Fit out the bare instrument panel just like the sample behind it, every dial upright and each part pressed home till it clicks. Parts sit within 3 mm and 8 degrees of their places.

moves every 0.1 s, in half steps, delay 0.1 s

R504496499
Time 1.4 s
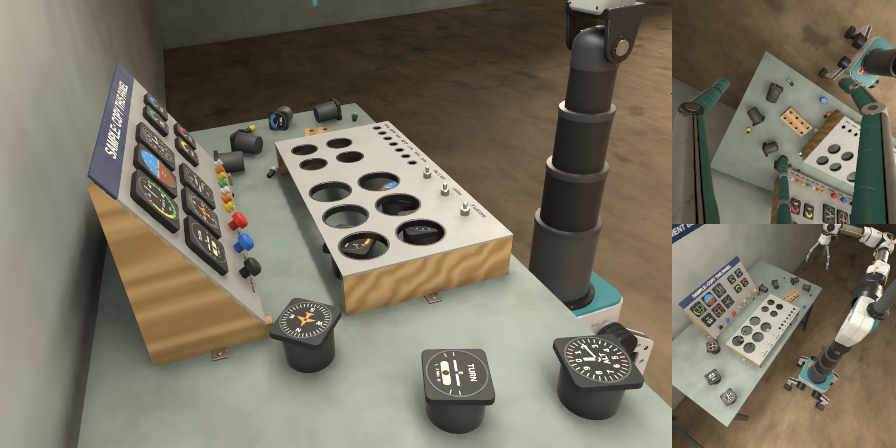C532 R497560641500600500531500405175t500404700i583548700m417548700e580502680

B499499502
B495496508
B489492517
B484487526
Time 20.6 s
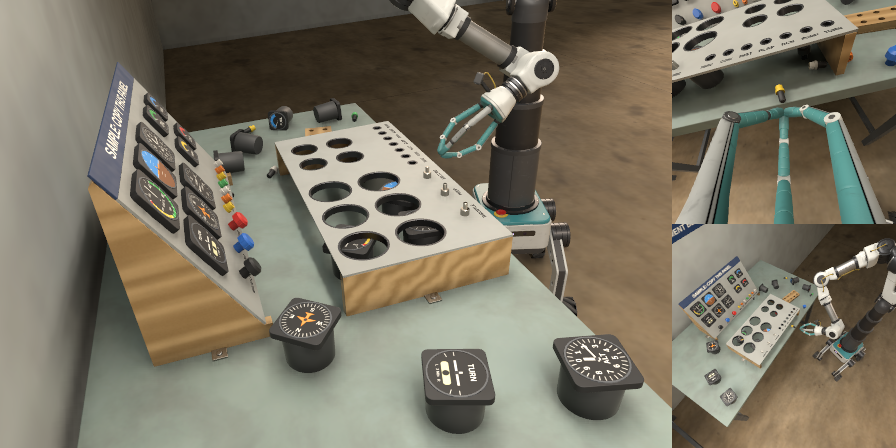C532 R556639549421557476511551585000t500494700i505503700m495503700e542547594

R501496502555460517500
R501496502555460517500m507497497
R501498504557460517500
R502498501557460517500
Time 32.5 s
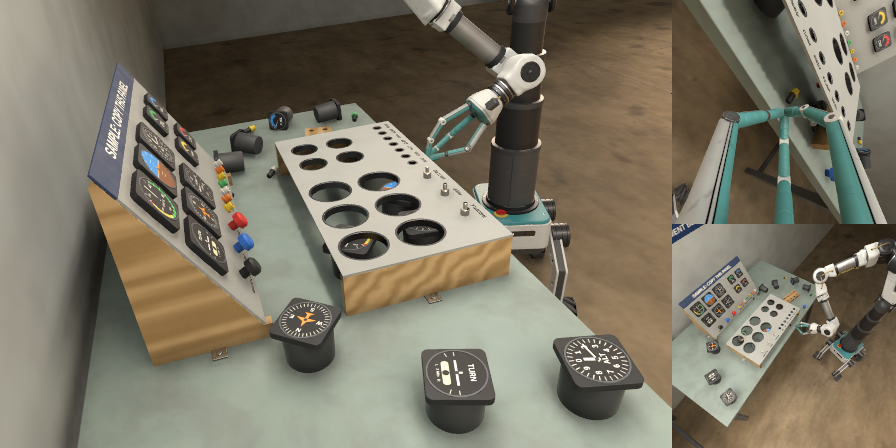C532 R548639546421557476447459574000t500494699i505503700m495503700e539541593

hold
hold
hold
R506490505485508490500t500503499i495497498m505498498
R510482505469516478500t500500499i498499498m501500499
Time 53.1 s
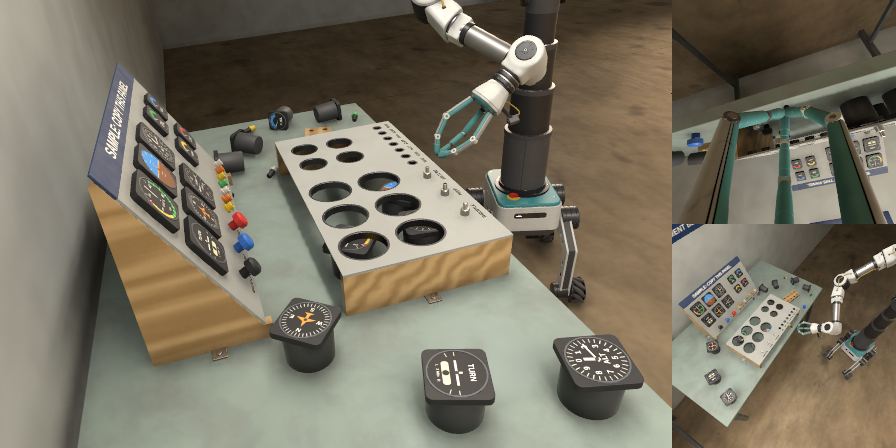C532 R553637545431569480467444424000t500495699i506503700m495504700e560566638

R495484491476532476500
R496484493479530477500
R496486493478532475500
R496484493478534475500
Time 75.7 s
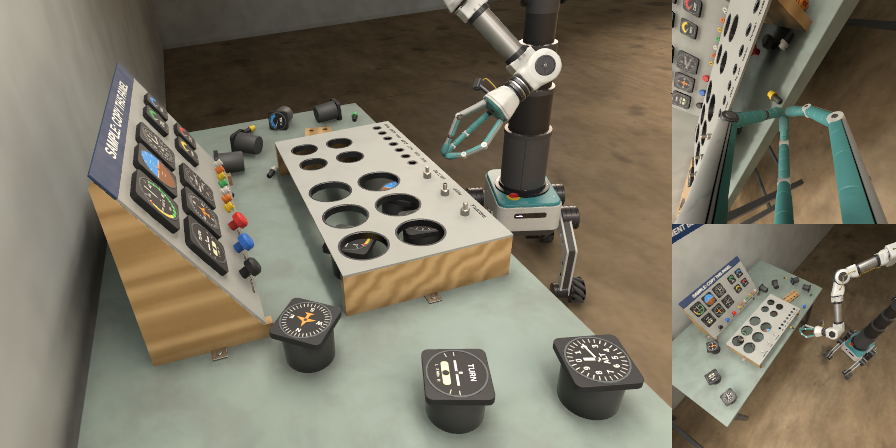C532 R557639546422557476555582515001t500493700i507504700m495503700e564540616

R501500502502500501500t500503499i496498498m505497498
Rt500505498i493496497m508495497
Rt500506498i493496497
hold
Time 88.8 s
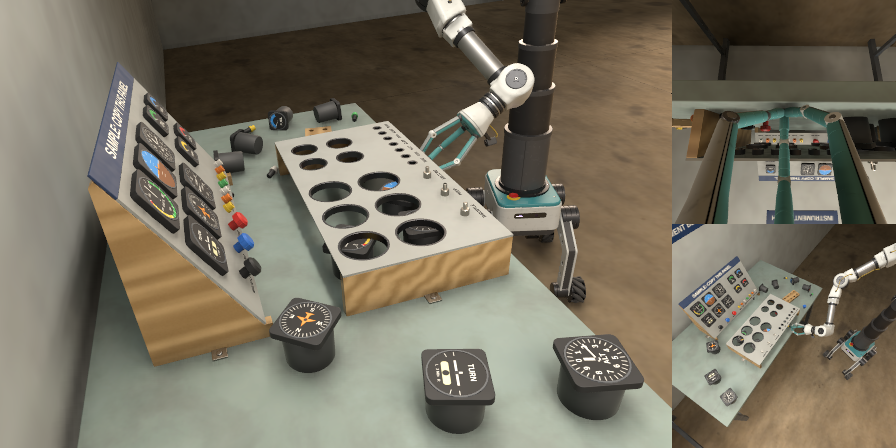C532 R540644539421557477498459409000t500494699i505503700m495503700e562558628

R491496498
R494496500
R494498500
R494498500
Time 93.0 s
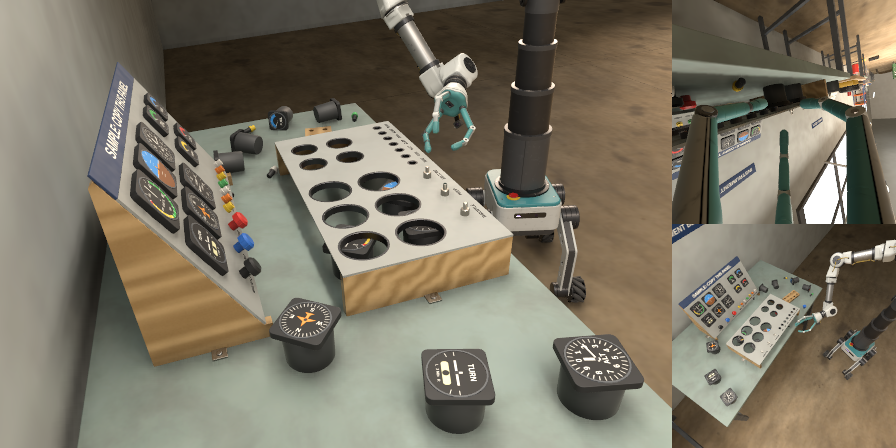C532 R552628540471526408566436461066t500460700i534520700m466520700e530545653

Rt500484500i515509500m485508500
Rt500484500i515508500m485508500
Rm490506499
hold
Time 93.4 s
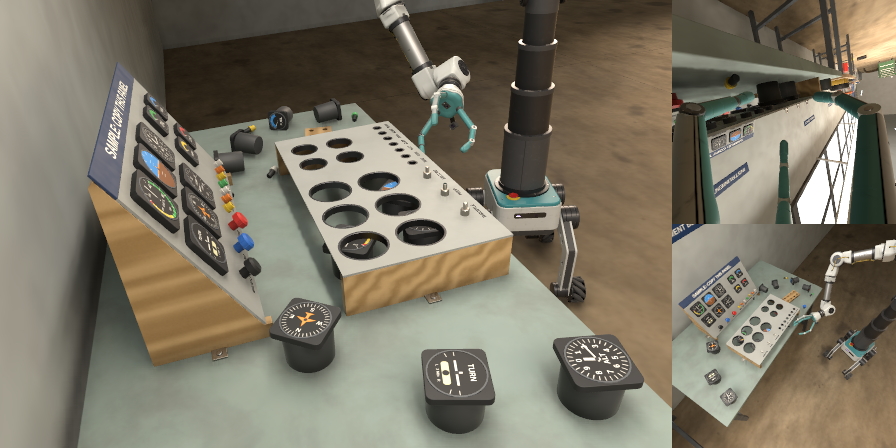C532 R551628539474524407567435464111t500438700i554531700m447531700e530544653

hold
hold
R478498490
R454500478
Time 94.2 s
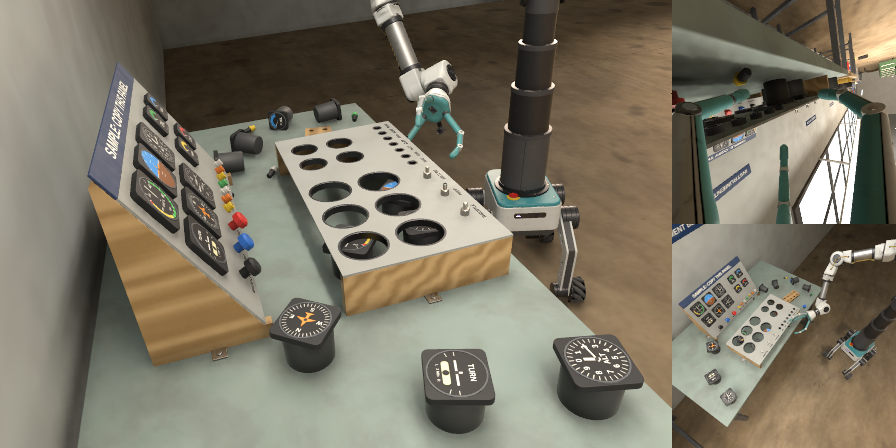C532 R539628533474524406567435465117t500435700i556532700m444533699e529543653

R451510462507494502500
R476520459513488502500t500501500i499500500m501499500
R495532468521488506500t500505500i495497500m506496500
R505538482523490508500t500501500i499500500m501499500
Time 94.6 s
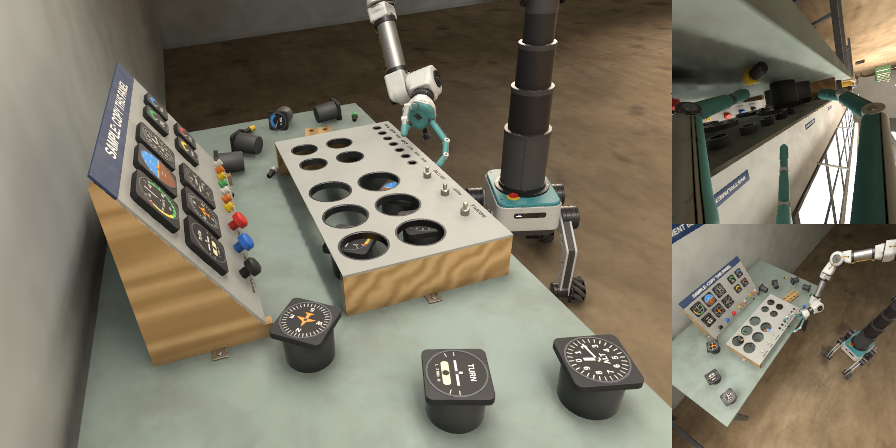C532 R533632527478529407570438464112t500437700i554531700m446531699e531543650

R517528493519492507500
R523514500
R527504500
R530498502
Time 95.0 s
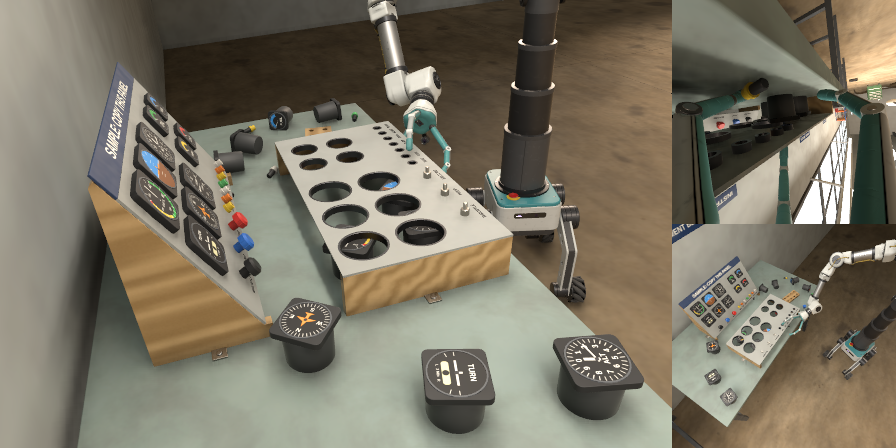C532 R536636526480536409573443462113t500437700i555532700m445531699e532543649

R530498502
R530496504500498500500m501500500e506500492
R529496506500490500500t500501500
R526496509499482498500i499499500
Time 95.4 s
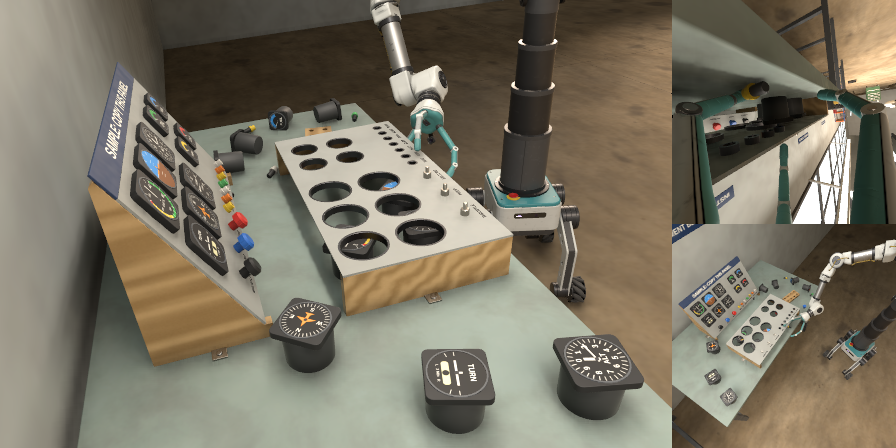C532 R541636526482536408574443463113t500437700i555532700m446531699e532543648

R522496512501478498500t500505500i495497500m506496500
R519496513501478498500t500509500i488493500m512493500
R516496512502480499500t500499500i500500499m499500500
R515496510502482499500t500496500i505503500
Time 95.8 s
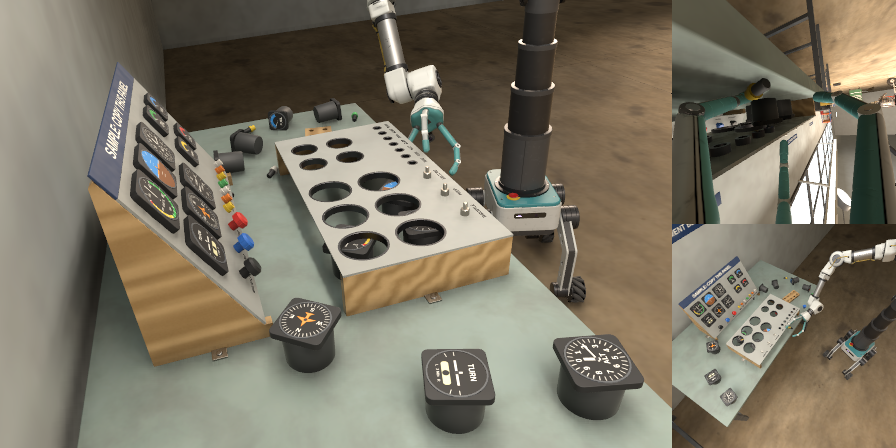C532 R544637527493537407577443472097t500443700i547527700m453527699e530541649

R513496509502484499500
R510498507502486499500i502501500m499501500
R509498508502488499500
R508496506502490499500
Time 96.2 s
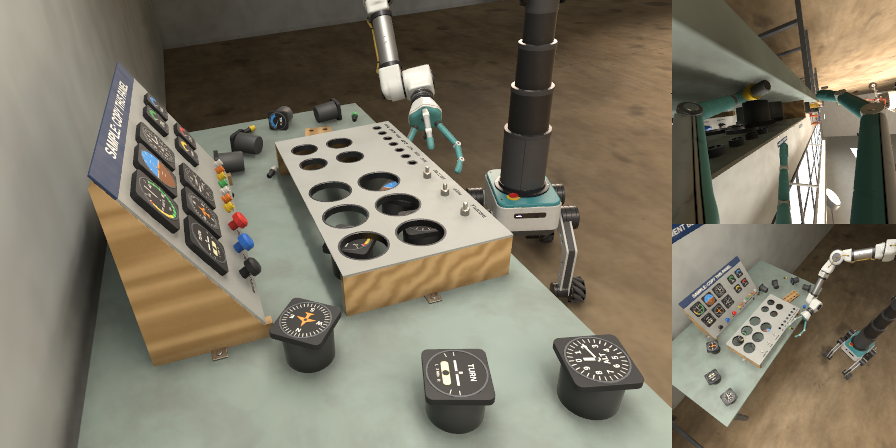C532 R546637528501537407579443477109t500438700i553531700m447530699e530539649

R508496506502490499500t500501500
R508496506502490499500
R508496506500492500500
R508496506500492500500i499499500m501499500
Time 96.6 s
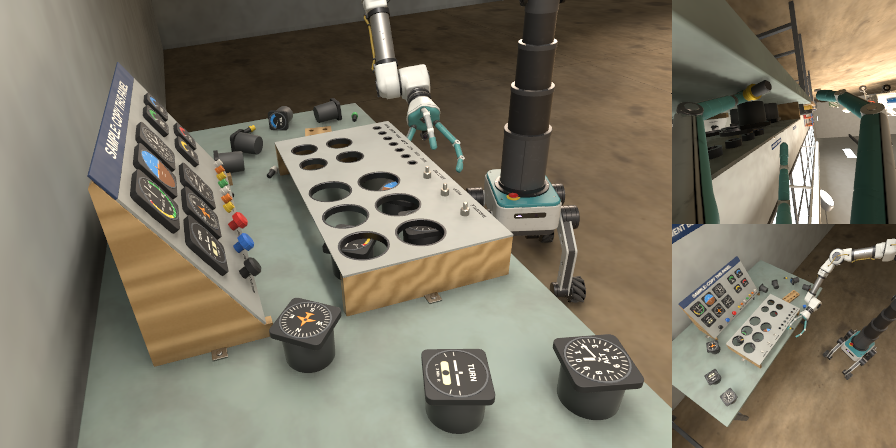C532 R547637529506538408580443481109t500439700i553531700m447530699e529537649

R507496504500492500500m501500500
R506494505502492499500i499500500
R499480504
R490466503501500498500
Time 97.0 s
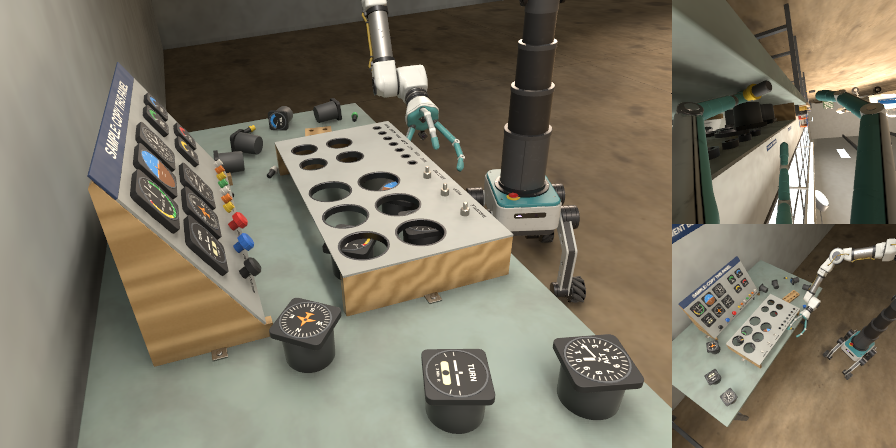C532 R548636529510539408580442484108t500439700i552530700m448530699e529536648

R487458500503512489500
R493456496505524480500
R509458503504530478500e484488523
R527462515505528480500e485492521
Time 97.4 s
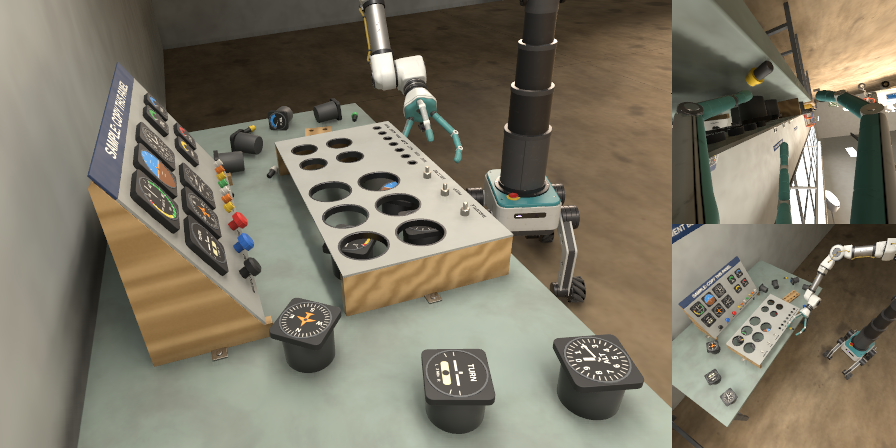C532 R546630529504540409573436475108t500439700i552530700m448530699e526533652

R542468529503520489500e487492519
R549476538e489494518
R541484534
R530490523
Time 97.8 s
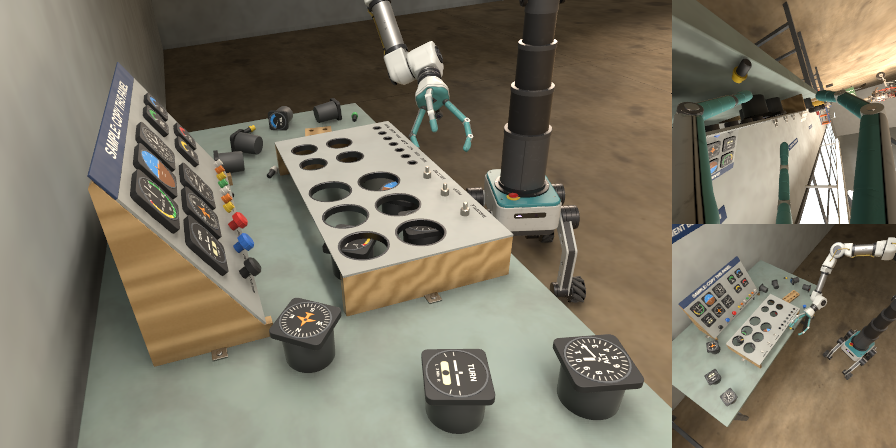C532 R552626534498542409567433468108t500439700i552530700m448530699e524532655

hold
hold
R505496503
hold
hold
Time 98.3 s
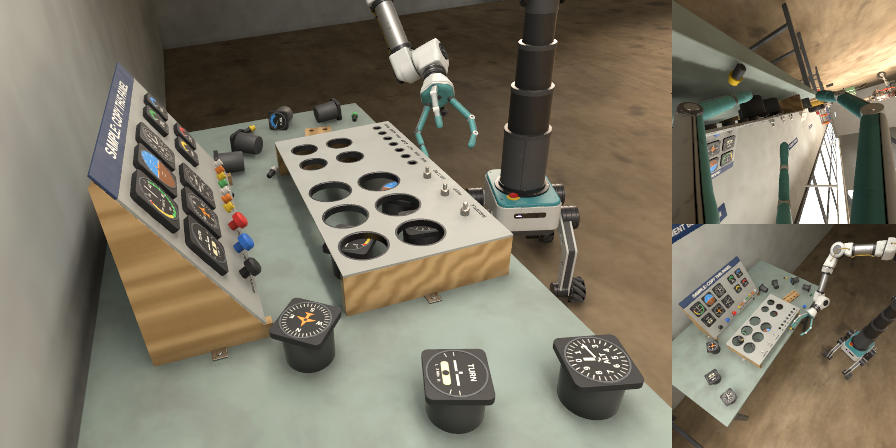C532 R554626535498541409567433468108t500439700i552530700m448530699e523532655

hold
R504496522
R506496542
R506496557
R505494561t500502500i499499500m501499500
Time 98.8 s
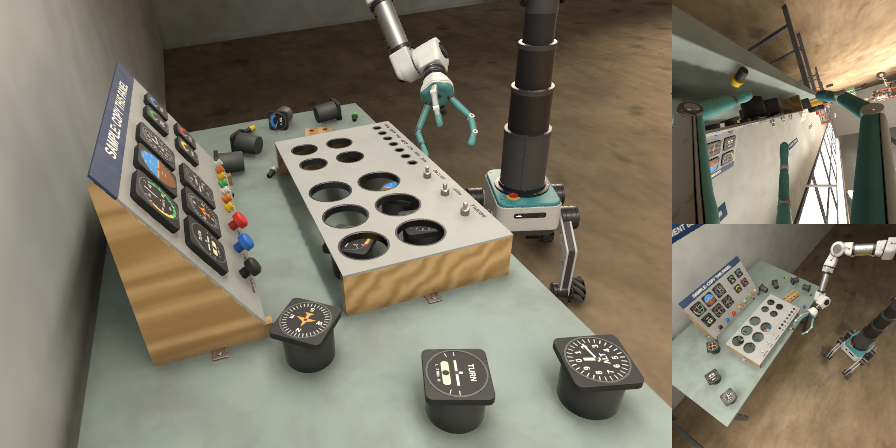C532 R554626540498542409567433468108t500439700i552530700m448530699e522531658

R507496560t500505500i494496500m506496500
R507496558t500501500i499499500m501499500e486490529
R507496544e491490517
R503496526e495494510
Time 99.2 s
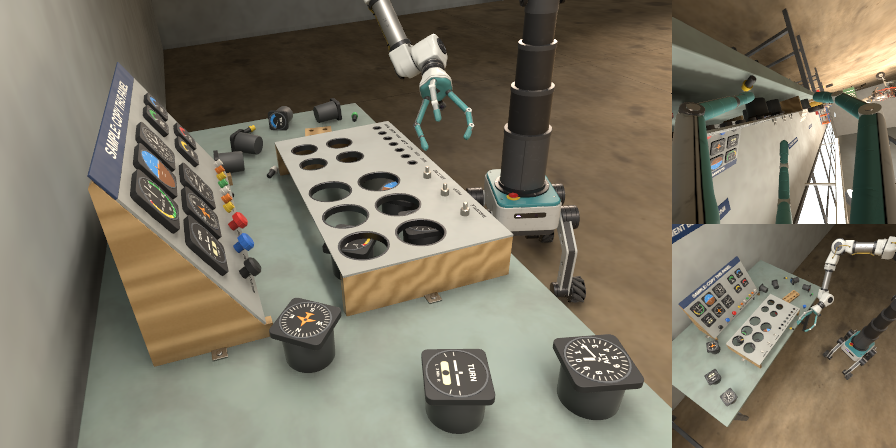C532 R555626549498541409567433468103t500441700i550529700m450529699e519530663

hold
hold
hold
hold
B503502499
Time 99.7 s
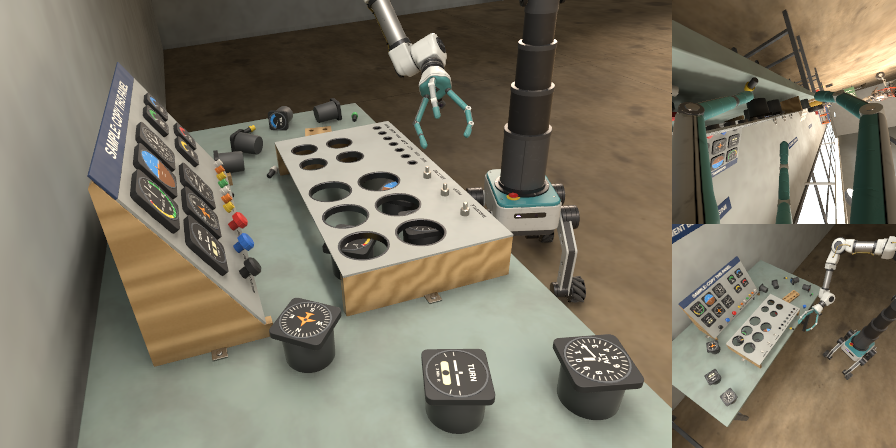C532 R555626550498541409567433468104t500441700i551529700m450529699e519529664

B508506498
B514510496
B519514495
B525518493
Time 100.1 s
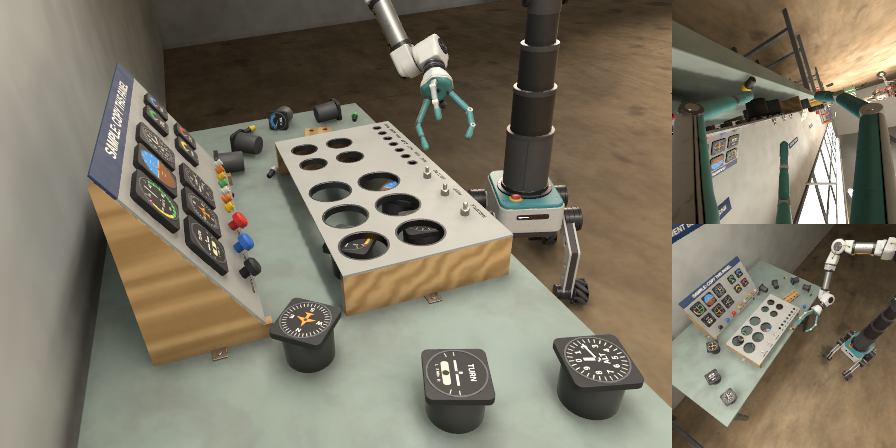C532 R556626546497541409567433468104t500441700i551529700m450529699e522529659

B530522492
B535525490
B540527489
B544530488
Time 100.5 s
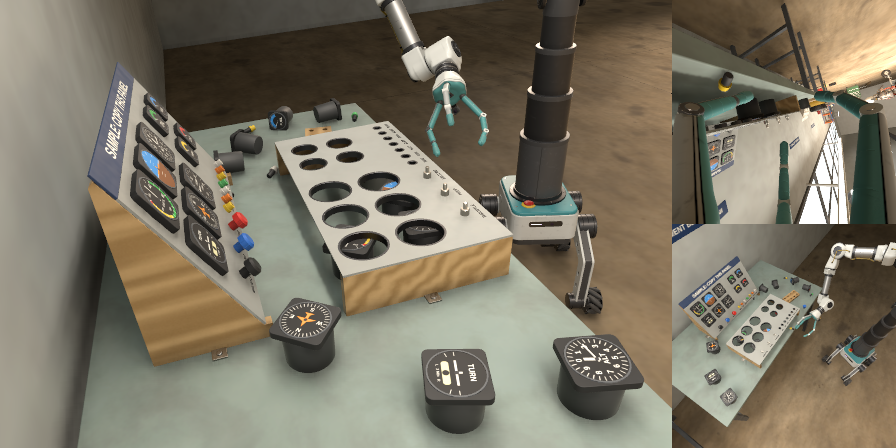C532 R562626533495541409566433466104t500441700i551529700m450529699e531529648

B548533487
B551535486
B554537485
B557539484
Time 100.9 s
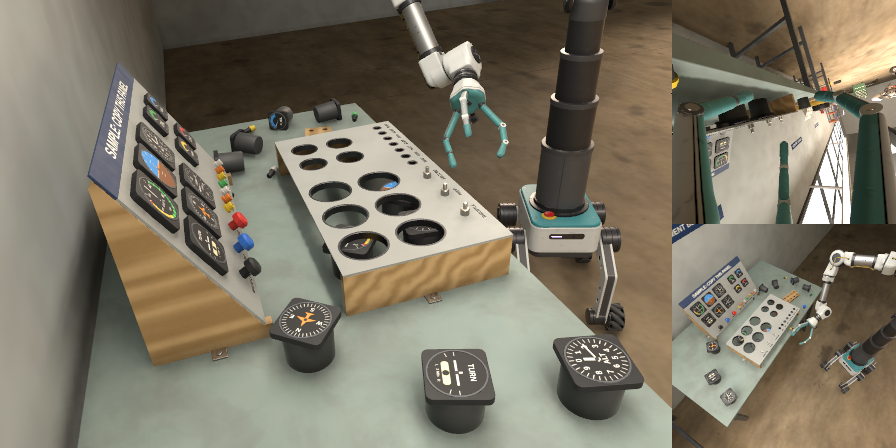C532 R569626515491541409565433463104t500441700i551529700m450529699e542529631

B559541484
B560542484
B560542484
B561542483
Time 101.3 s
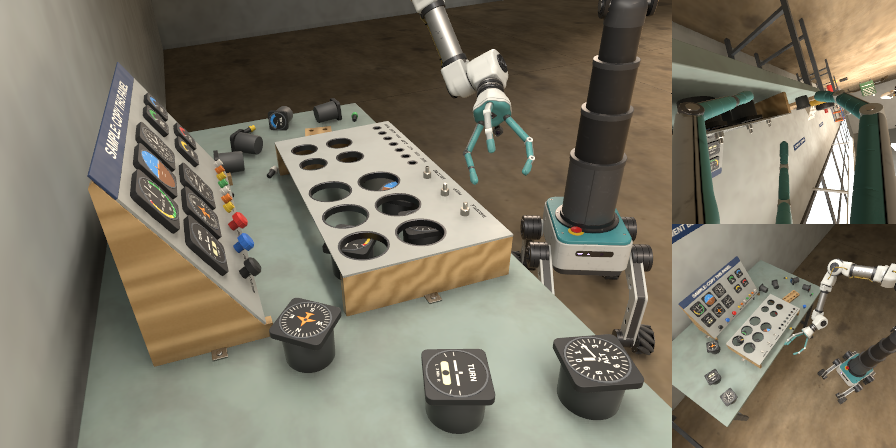C532 R576626493487541410563433460104t500441700i551529700m450529699e555529610

B561541483
B560541483
B558540484
B556539485
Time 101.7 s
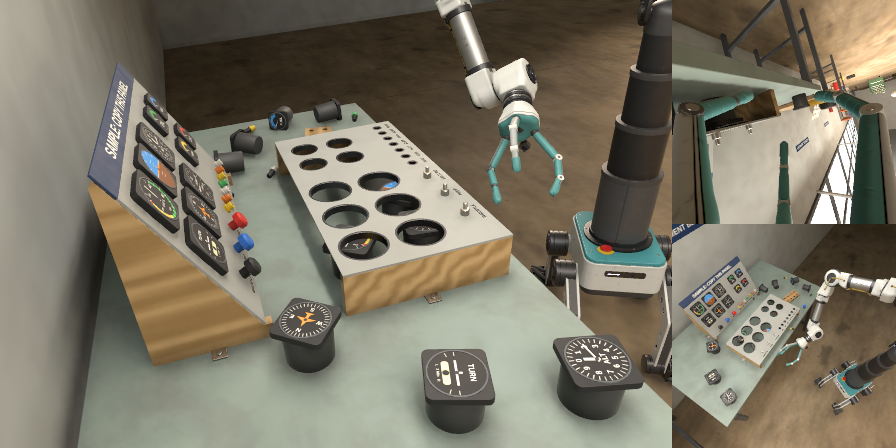C532 R582626470482541411561433457104t500441700i551529700m450529699e567529589

B554537485
B551535486
B548533487
B544531488
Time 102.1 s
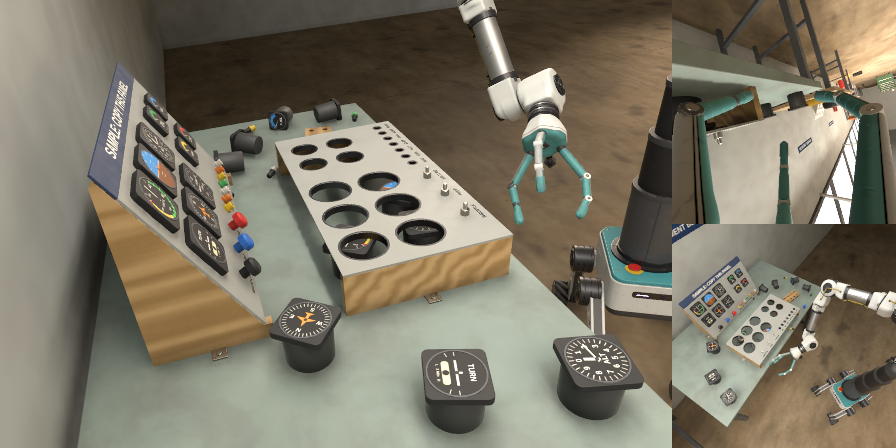C532 R586626451478541412559433454104t500441700i551529700m450529699e576529570

B539528489
B534524491
B530520492
B525517493
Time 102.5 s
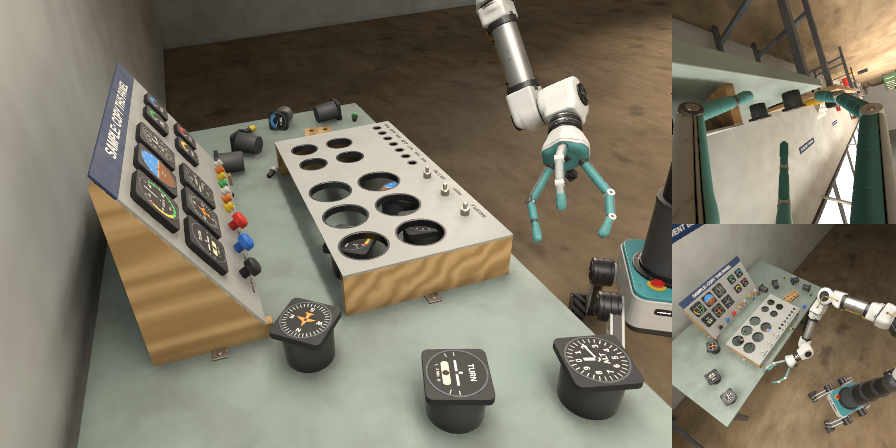C532 R589626437476541412558433453104t500441700i551529700m450529699e582529556

B519513495
B513509496
B507505498
hold
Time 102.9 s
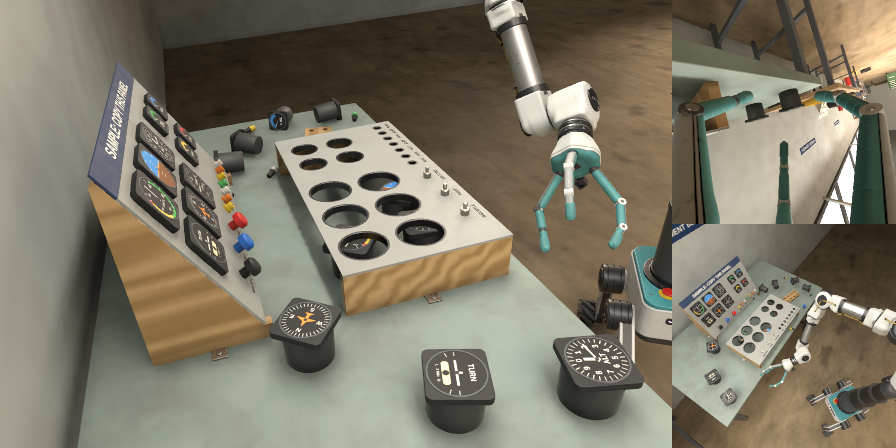C532 R589626432475541413557433452104t500441700i551529700m450529699e584529551

hold
R493496533504512501500
R487496569509526502500
R475496607515542502500
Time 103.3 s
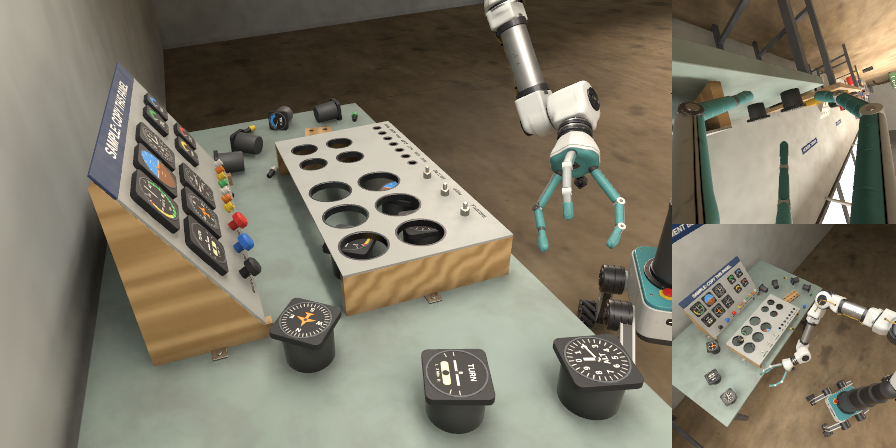C532 R588626436470543415554434448104t500441700i551529700m450529699e584529553

R470496632520552503500
R464498646522558504500e496484543
R463500651523560506500
R462502649521560506500
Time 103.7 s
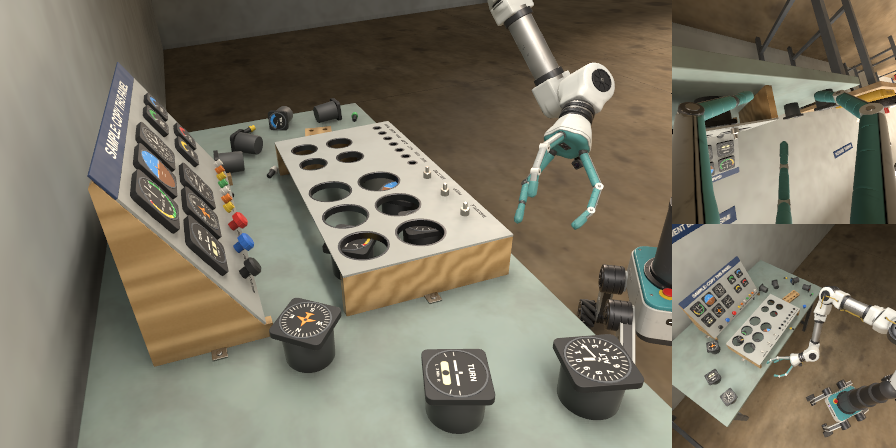C532 R580626459447551432536442427104t500441700i551529700m450529699e583526561

R463500642519558507500
R468500624516550506500
R471500607512544507500
R470500603512544507500
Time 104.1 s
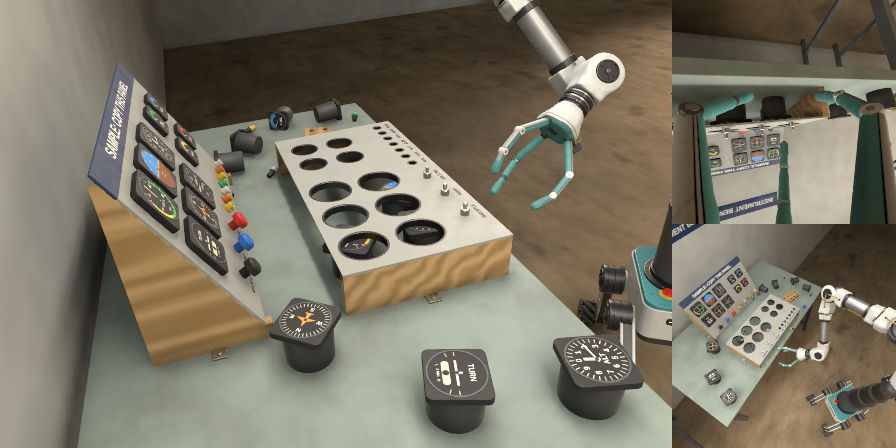C532 R573627481429554456515450415104t500441700i551529700m450529699e583526565

R468500610513546509500
R464500625515552510500e501502504
R460502635514556513500e501502502
R463502628514554513500
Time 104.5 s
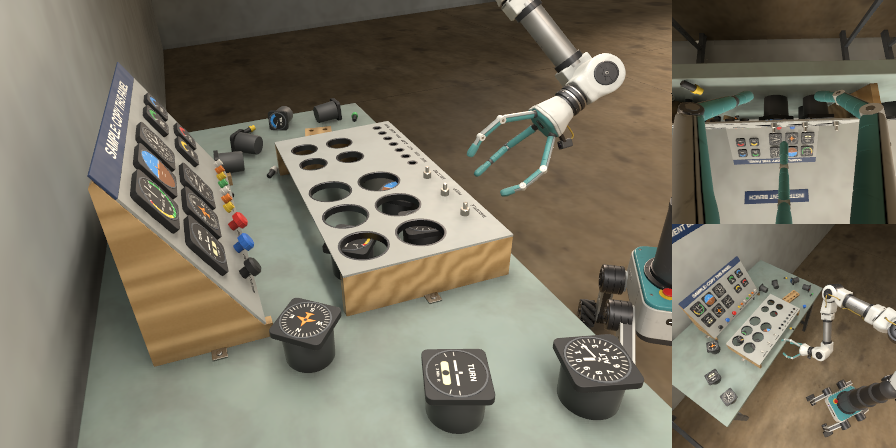C532 R566628502417553481493457410104t500441700i551529700m450529699e584527566

R465502615512548511500
R468502603512544511500
R467502601512542511500
R462504613512546513500
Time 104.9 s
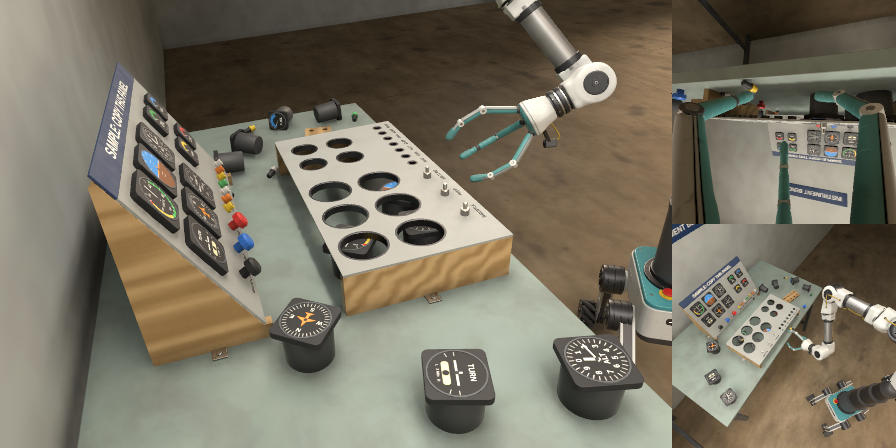C532 R559628522413548507472462412104t500441700i551529700m450529699e584528566

R456504628513552517500
R451504639514556519500
R451506646514558521500e502508499
R449506646515558523500e503512495
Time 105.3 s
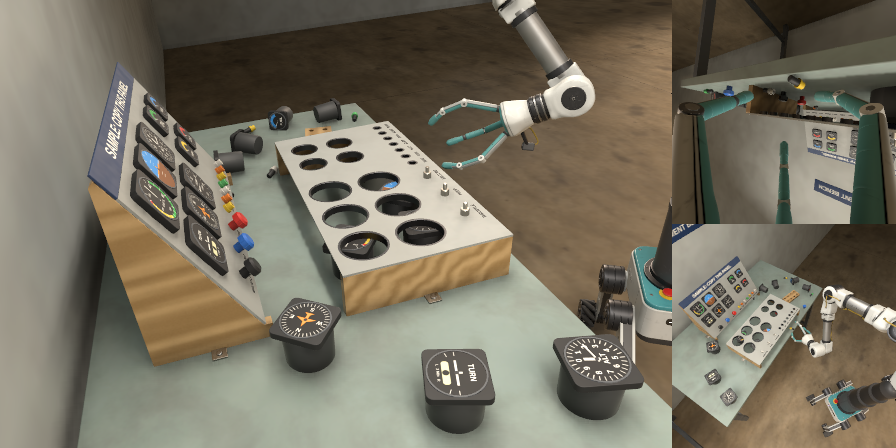C532 R551629545415538536451464421104t500441700i551529700m450529699e584529567

R450506642515556523500e502512493
R453502622514546519500
R458500598510534514500
R471500563
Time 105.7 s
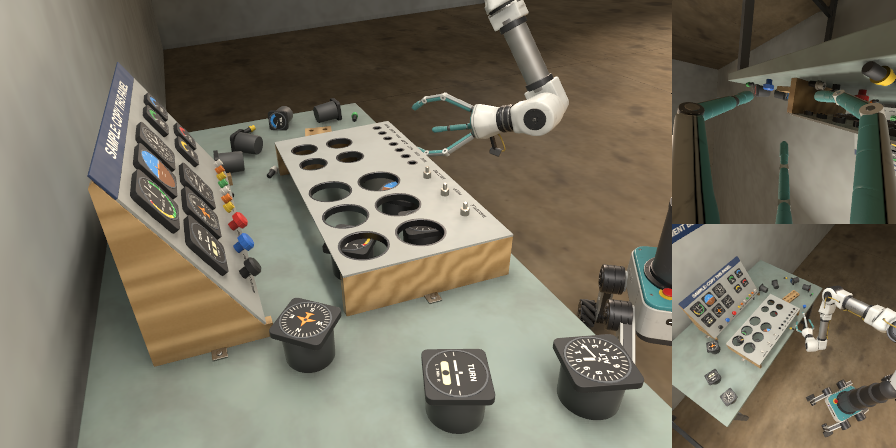C532 R544629568424525560435463433104t500441700i551529700m450529699e585531567

R484498536503510503500
R494498516
hold
hold
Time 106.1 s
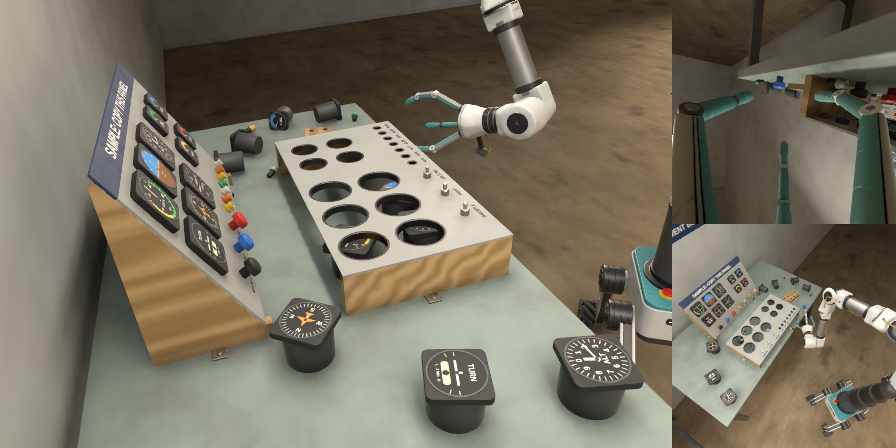C532 R541629572427523564433463436104t500441700i551529700m450529699e585531568

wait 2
R478498496
R452498493
R431500491
R424500489
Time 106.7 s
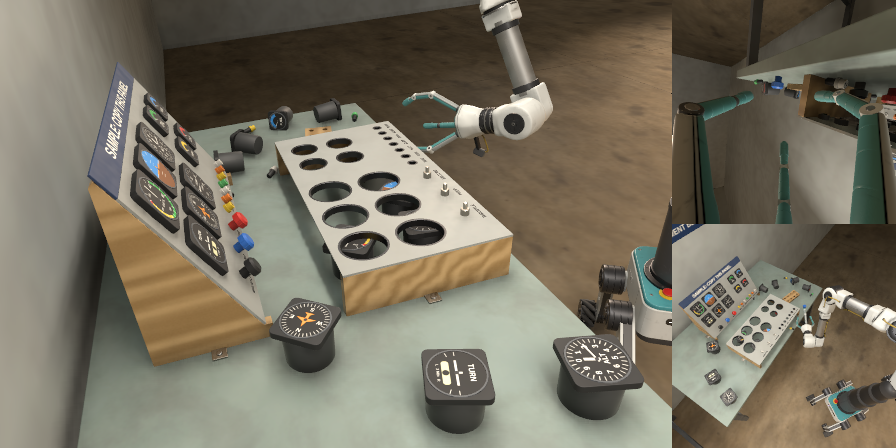C532 R537630572427523564433463436104t500441700i551529700m450529699e585531567

R424500489
R426500488
R432502497503498495500
R442504507503498489500
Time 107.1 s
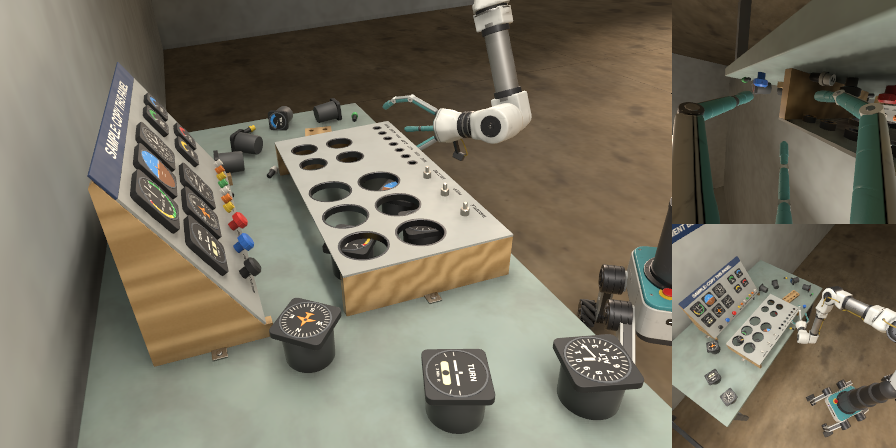C532 R524630570427523564432464436104t500441700i551529700m450529699e585532566

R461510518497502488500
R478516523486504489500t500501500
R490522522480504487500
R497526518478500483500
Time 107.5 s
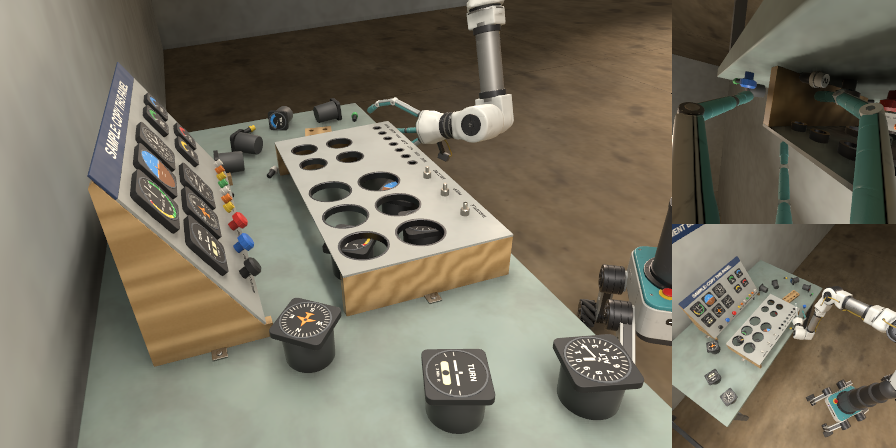C532 R517633572429529564430466438104t500441700i551529700m450529699e585530568

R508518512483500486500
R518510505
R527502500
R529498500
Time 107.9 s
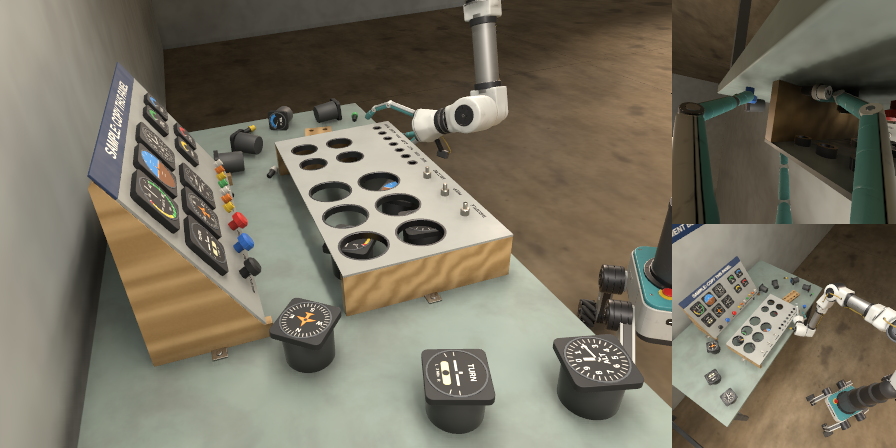C532 R519637573432540561427466441104t500442700i551529700m450529699e584527571

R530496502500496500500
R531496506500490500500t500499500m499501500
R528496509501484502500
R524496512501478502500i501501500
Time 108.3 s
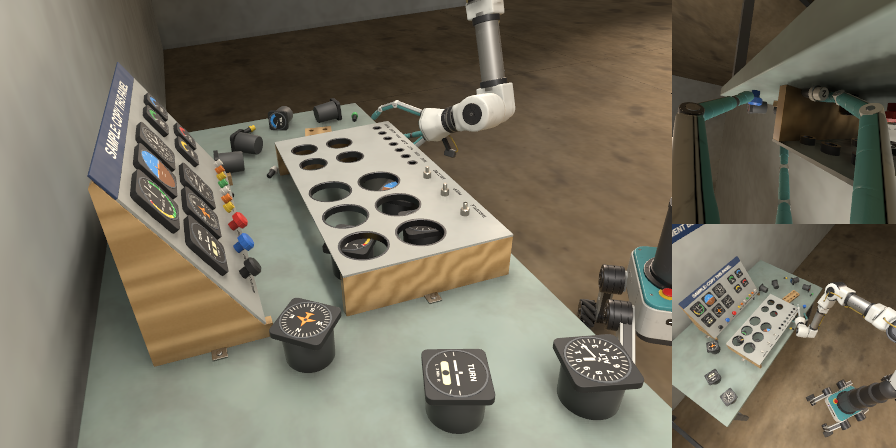C532 R523637573430540559429466438104t500441700i551529700m449530699e584526573

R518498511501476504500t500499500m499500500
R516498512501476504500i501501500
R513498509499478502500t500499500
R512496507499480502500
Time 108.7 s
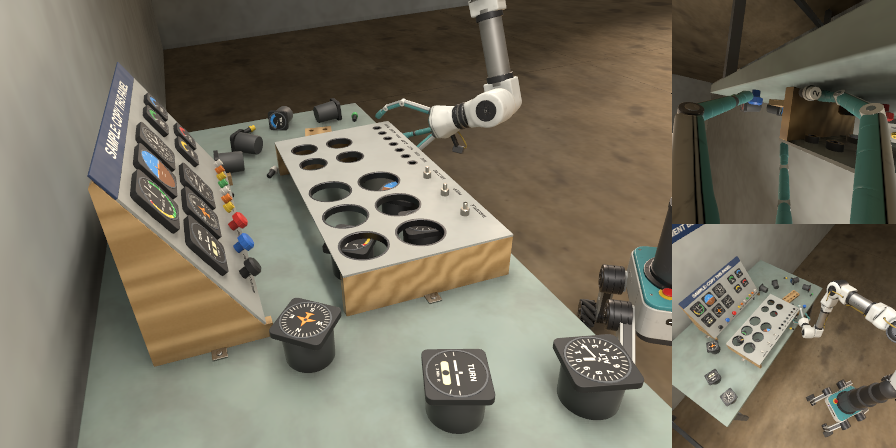C532 R525637574422538550438465430106t500440700i552530700m448530699e584525576

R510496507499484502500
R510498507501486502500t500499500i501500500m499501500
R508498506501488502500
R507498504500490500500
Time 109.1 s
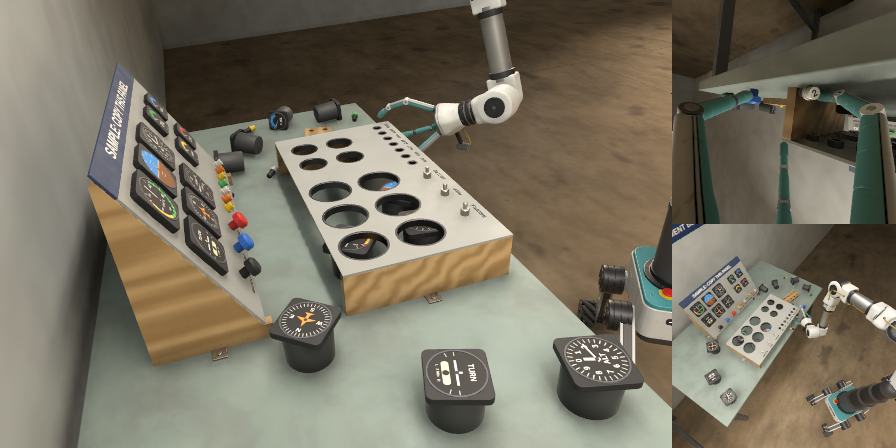C532 R526637575417538542445464424107t500440700i552530700m448530699e585524578

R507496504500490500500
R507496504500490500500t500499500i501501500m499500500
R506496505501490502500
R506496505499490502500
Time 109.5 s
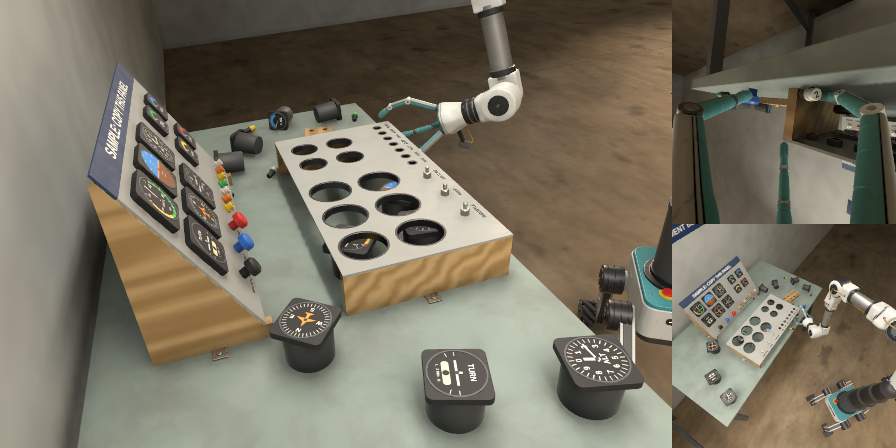C532 R527637575415538537450464421109t500439700i553530700m447530699e585523579

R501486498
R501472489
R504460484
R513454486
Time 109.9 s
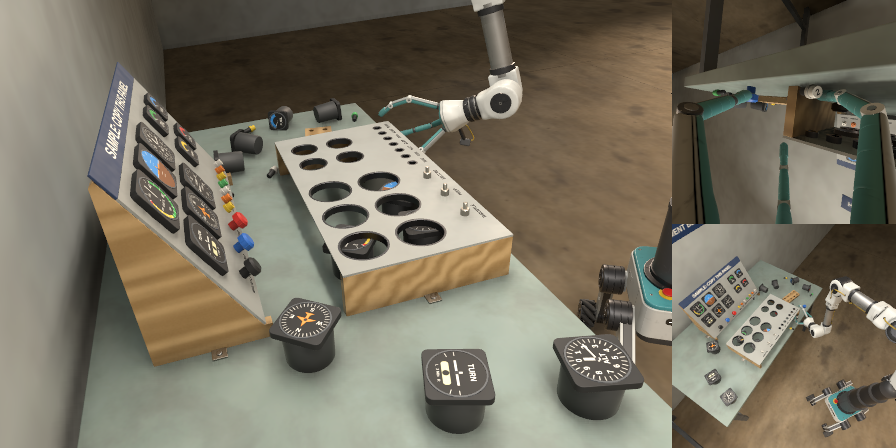C532 R527635574414537534453464420109t500439700i553531700m447530699e585521581

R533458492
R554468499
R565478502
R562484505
